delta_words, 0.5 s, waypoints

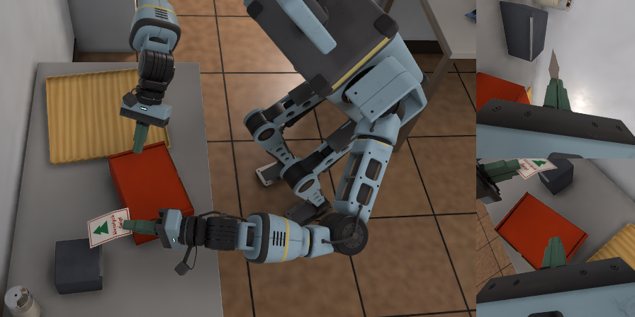R -130 1072 759, -17 79 -59, -96 0 28, 0. L -126 1075 545, -98 15 11, -15 -99 -3, 0. Base. Camera 1221, 9 82 57, 99 -11 0

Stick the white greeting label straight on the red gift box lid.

R right 0 open 1 L right 52 away 107 tipaway 1 ccw 7 tipright 2 close 1 B500500500
